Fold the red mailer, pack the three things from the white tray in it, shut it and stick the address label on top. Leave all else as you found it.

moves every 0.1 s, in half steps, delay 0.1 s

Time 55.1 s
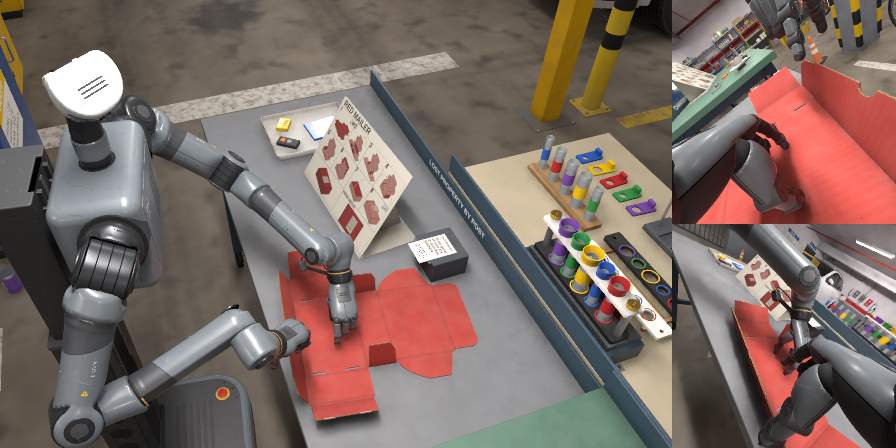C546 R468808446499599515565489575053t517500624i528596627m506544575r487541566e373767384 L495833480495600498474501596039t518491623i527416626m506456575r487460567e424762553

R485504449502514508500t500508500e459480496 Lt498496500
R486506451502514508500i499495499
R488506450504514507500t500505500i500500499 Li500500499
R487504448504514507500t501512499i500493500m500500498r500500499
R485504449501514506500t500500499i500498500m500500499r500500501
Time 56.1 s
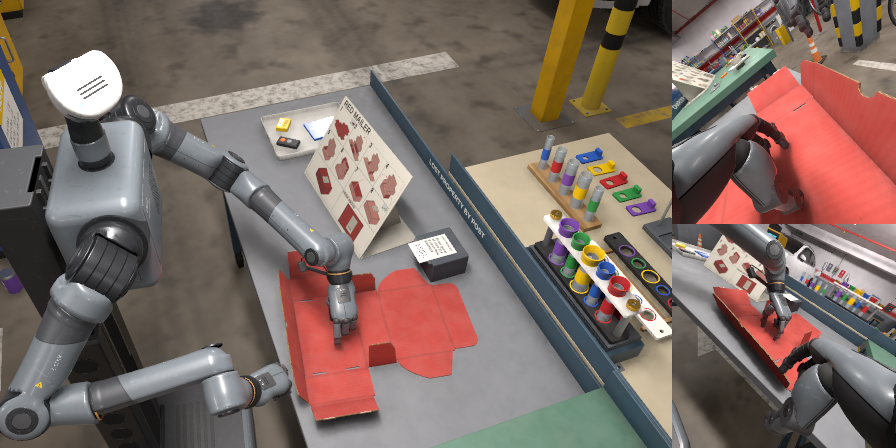C546 R459812423494598521581492558038t517509623i527583625m506544575r487541567e356757384 L495833479494600498474500596039t517491623i527416624m506456575r487460567e425762553

R503544498 Li500501501
R507544501e506514510 Lt499494501
R511542503e510518510
R527532508e525522507
R546522513e540528505
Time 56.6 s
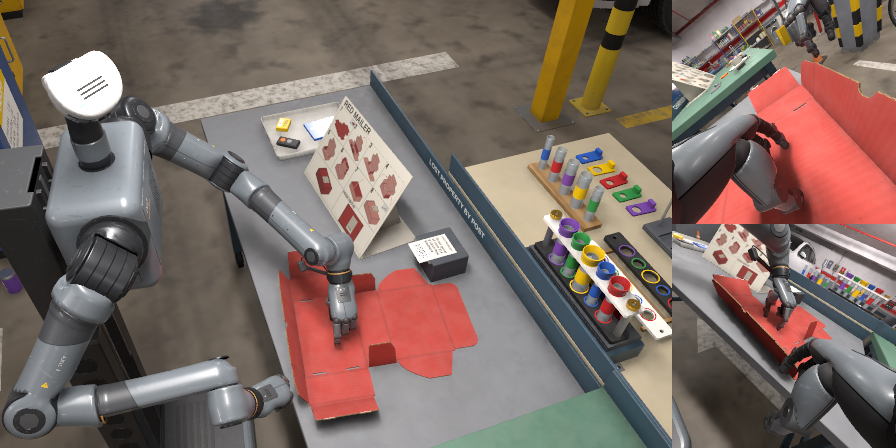C546 R461823423494598521581493558038t517509623i527584625m506544575r487541567e359761386 L495833480494600498474500596038t517491624i527416625m506456575r487460567e425762553

R561514519500504500500e545534511 Lt499494500
R567508525499510498500
R566504532497520499500i500501500
R559502540495526498500
R547502551495530498500
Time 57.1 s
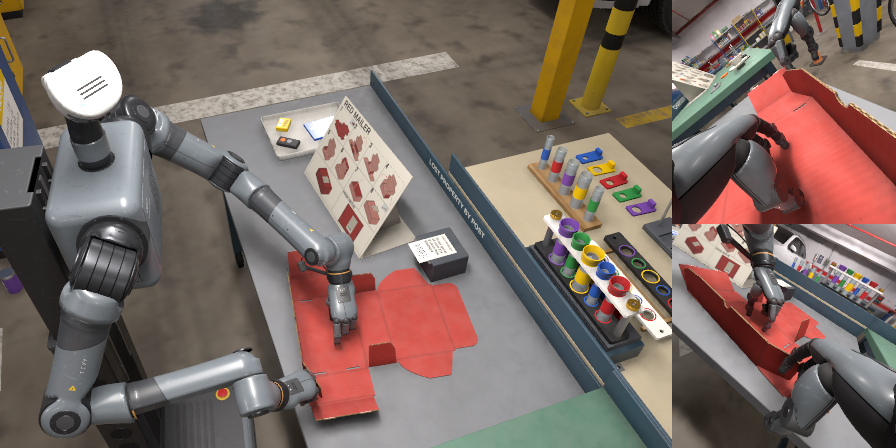C546 R476824430497598519588493547038t517509623i527583625m506544575r487541567e370772394 L495833479494600498474500596038t517491624i527416625m506456575r487460567e424762553

R534500561495530498500i500502499
R518500568495528498500e494522570
R503500571495526496500t500503501i500498500e490510547
R491500565496518497500t499508500i499492500e487502521
R483502555497510499500t500502500i500496500e491498500
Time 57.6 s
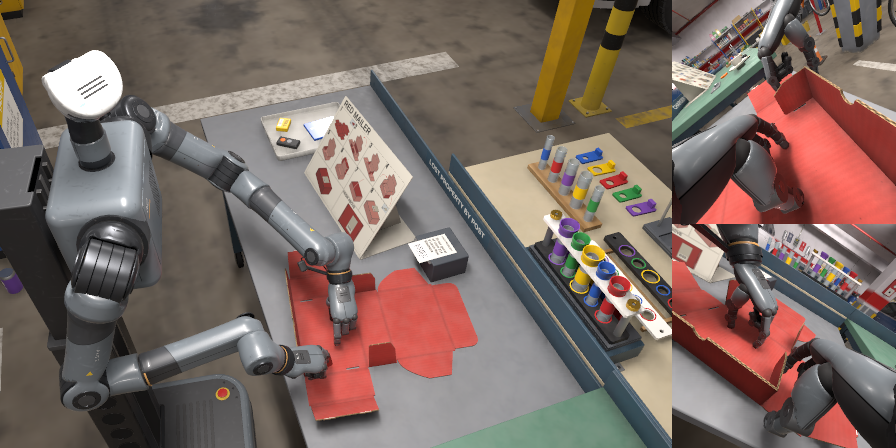C546 R479824448503599515597493525034t517511624i527580625m506544575r487541567e369777408 L495833480494600498474500596038t517491624i527416625m506456575r487460567e425762553

R488504536t500505500i500494500m500500499r500500499e499496489
R496504518t501513498i499487498m500500497r500500497e502498487
R501502511t501522496i498479495
R503502510t502521496i499481495m500500497r500500497
R502502512t503521495i499484495m500500497r500500497 Li500501500
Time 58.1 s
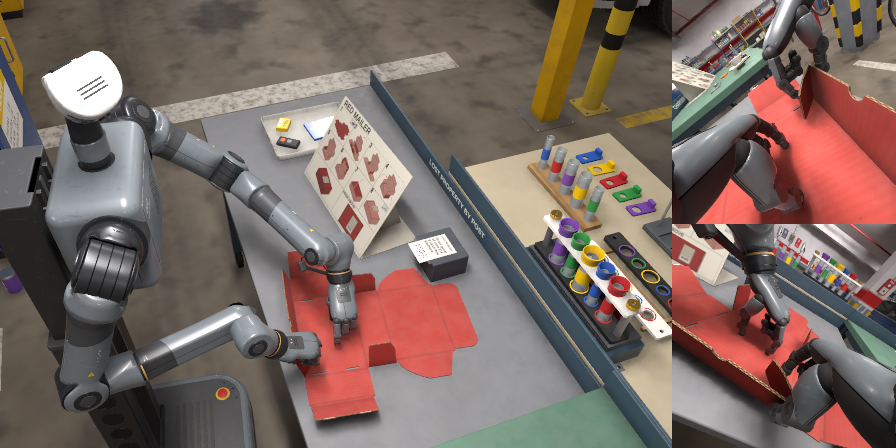C546 R477824453504599515597493523009t516527622i525561621m506544572r487541564e369776407 L495833479494600498474500596038t517491623i527416625m506456575r487460567e424762553

R502500512i499491498m500500497r500500497
R503500510t502512497m500500497r500500497
R502500512t502515496i499494499m500500497r500500497 Lt499494499
R502500512t502516495i499492498m500500497 Li500501500
R501500513t503516495i499490497m500500497r500501497 Li500501500
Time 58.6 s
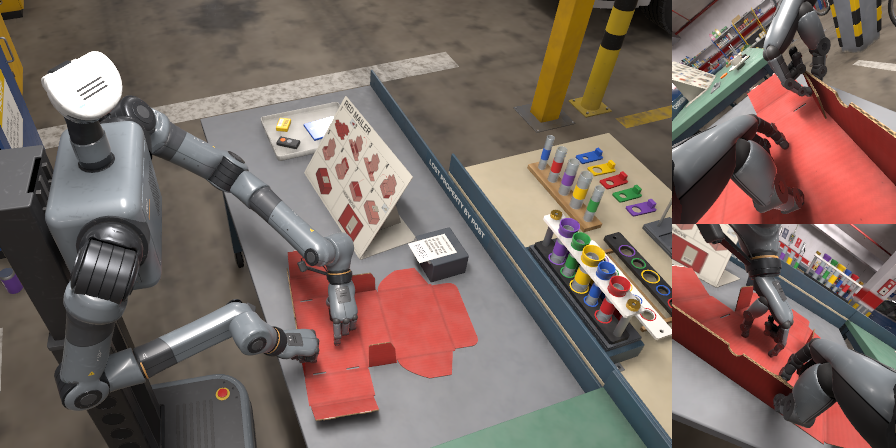C546 R476824455504599514597493523000t515534621i524555621m506544567r487541559e368777408 L495833479495600498474501596039t517492623i527416625m506456575r487460567e424762553

R499502514t504517495i499489496m500500497e501498497 Lt499493500
R498502517t505518495i499488496m500500497e503498489
R497502515t505519494i499487495m500501498r500501499 Lt500492501
R499502514i499486495 Lt500491501i500499501
R501504513 L496530505t501490501
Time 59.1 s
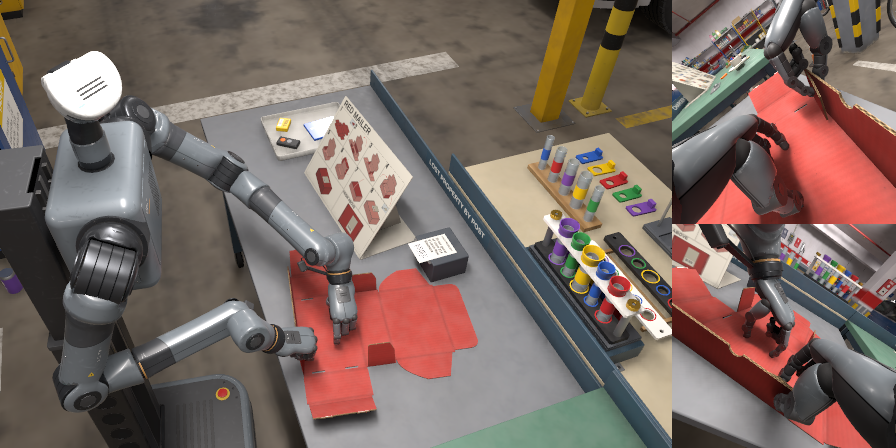C546 R475823456504599514597493522000t515534622i524554622m506545563r487542557e368776407 L495833479495600498474500597040t515494623i527419624m506456575r487460567e424762553

R502504512 Lt501489500i500497501
Rt505521493 Lt502488500i500496501
Lt503488500
R503504510 Lt503488500i500495500
hold
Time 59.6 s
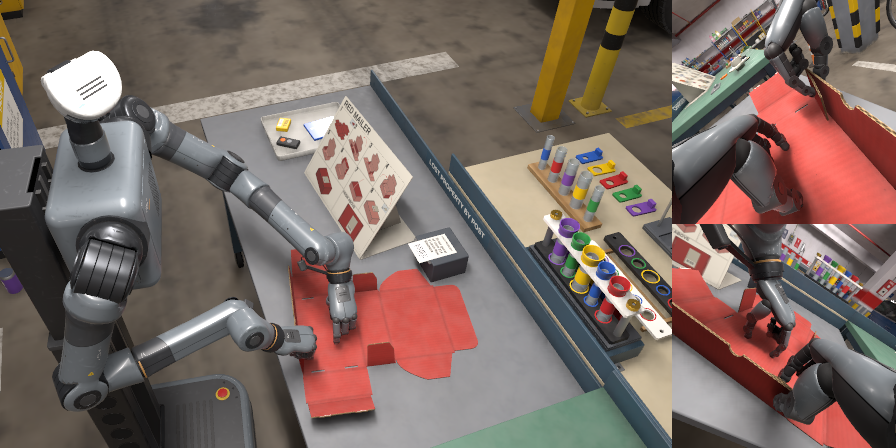C546 R475823457504599514597493522000t515534623i524554623m506545563r486542557e368776408 L495833480495600498474500597038t515492623i527418625m506456575r487460567e424762553

Lt504488500i501494500
hold
Lt505488500i501494500
Rt503516495i499490496 Li501493500
R504504507t501505499i500497499 Lt505488500
Rt500499500i500501500
Rt500499500 Lt506488500i501493501
Rt501499500i500502500
Rt501499500i500502500
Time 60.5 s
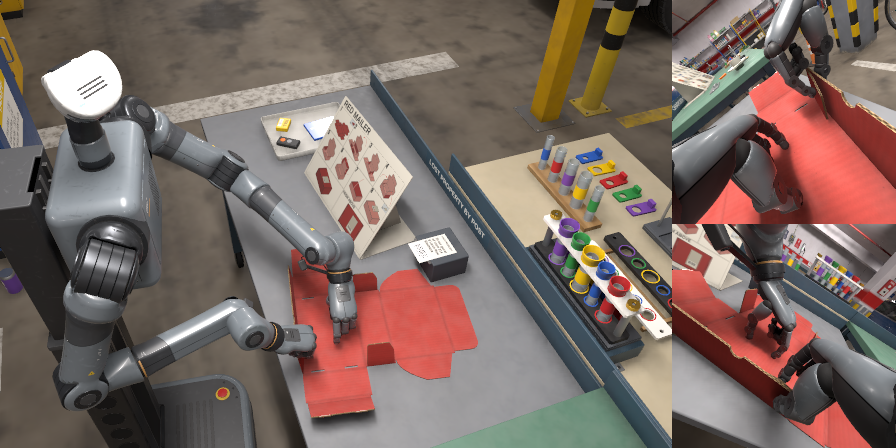C546 R475823458504599515597493523003t514530623i524555623m506545563r486542557e368776408 L495833480495600498475500597037t516490623i527416625m506456575r487460567e425762553

Rt502496500i501507501m500500502r500499501
Rt502493499i501512501m500499505r500499505 L495532496t505491500
Rt502493500i501514502m500500506r500498506
Rt502495500i501512501m500500506r500498506 L495532498t504492500i500496499
Rt502497500i501509500m500500506r500499505 Lt504493500
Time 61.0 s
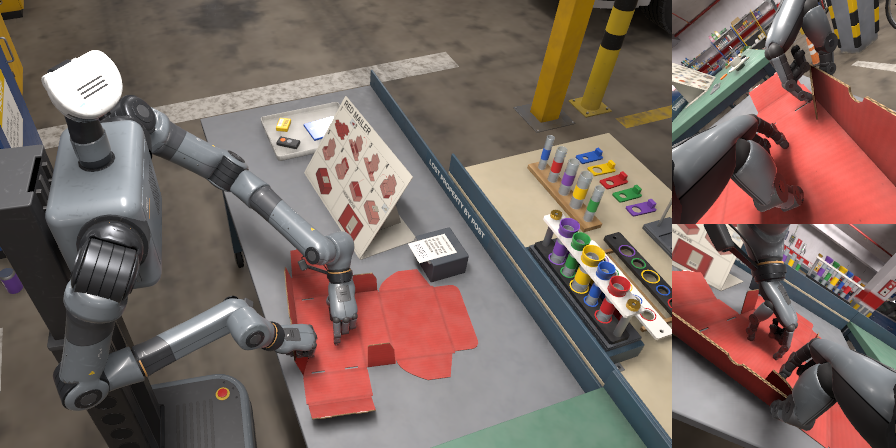C546 R475823458504599515597493523018t516522623i526569625m506545569r487541562e368776408 L495833480495600498475501597036t518488623i527414626m506456575r487460567e425762553

Rt502499500i500503500m500499505r500500504
R503498498t501506500i500496500 Lt503494500i500498500
R504476495t500514498i499487498m500500499r500501499 Lt503495500
R503452494t500516497i499485497m500500497r500500497 L493530504i500499500
R509438492500494500500t500507499i500494499m500500498r500500498
